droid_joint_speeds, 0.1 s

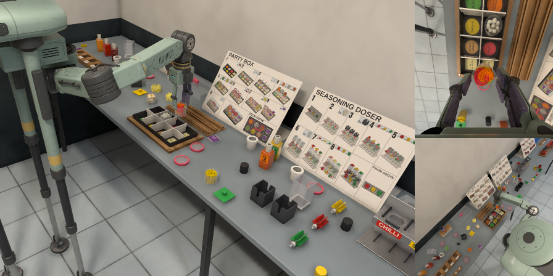R joints 97 105 -77 109 -71 97 -80, 572 -285 167, 0 0 -100, 100 8 0, 51. Torso joints 614. Base. Camera -194 -1243 819, 58 60 -55, 75 -66 7

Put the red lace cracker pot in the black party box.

[-0.19, -0.07, -0.16, 0.27, -0.10, -0.20, 0.40, 0.60, 0.000, 0.000, 0.000, 0.00]
